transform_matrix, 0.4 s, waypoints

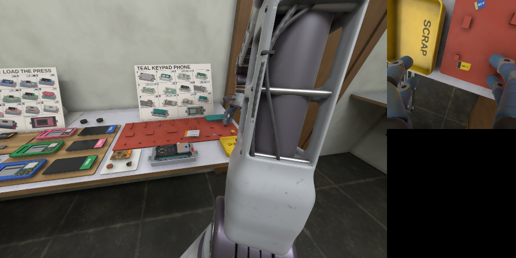R 561 -346 48, -15 17 -97, 95 -26 -19, 113, tips 18 -65 147, 18 64 147, -18 65 147, -18 -64 147. Base. Head -41 34. Camera 313 132 368, 63 -54 -56, -66 -76 0
matrix: 0.289 0.945 -0.152 0.561 0.950 -0.263 0.169 -0.346 0.120 -0.193 -0.974 0.048; gripper: 0.113; thumb: 0.018 -0.065 0.147; index: 0.018 0.064 0.147; middle: -0.018 0.065 0.147; ring: -0.018 -0.064 0.147
base: 0.000 0.000 0.000
head: -0.714 0.592

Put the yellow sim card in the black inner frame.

matrix: 0.105 0.983 -0.153 0.560 0.987 -0.084 0.138 -0.345 0.123 -0.166 -0.978 0.045; gripper: 0.087; thumb: 0.018 -0.054 0.147; index: 0.018 0.047 0.147; middle: -0.018 0.048 0.147; ring: -0.018 -0.047 0.147
